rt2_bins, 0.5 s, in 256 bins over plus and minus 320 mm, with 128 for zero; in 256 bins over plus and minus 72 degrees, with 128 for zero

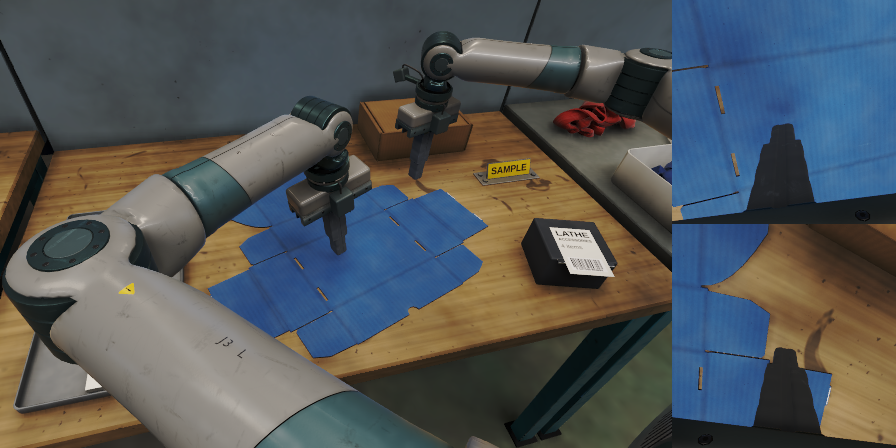R 703 -231 57, 0 0 -100, 0 -100 0, 0. L 603 44 57, -1 -18 -98, 0 -98 18, 0. Base. Camera 180 366 612, 58 -43 -69, -55 -83 5

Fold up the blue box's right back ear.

0 127 129 111 128 128 128 255 128 129 110 128 127 128 254 128 128 128
